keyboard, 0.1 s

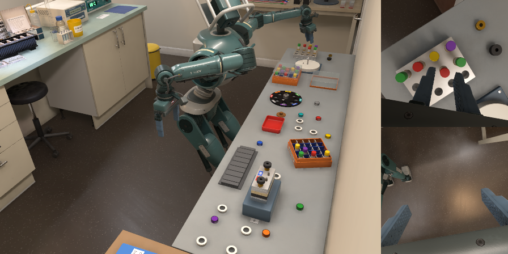R -118 723 1117, 0 100 0, -44 0 -90, 110. L 729 808 2183, 30 95 12, 35 0 -93, 29. Base. Camera 915, -3 55 84, 100 5 0

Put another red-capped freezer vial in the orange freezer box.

L> f1
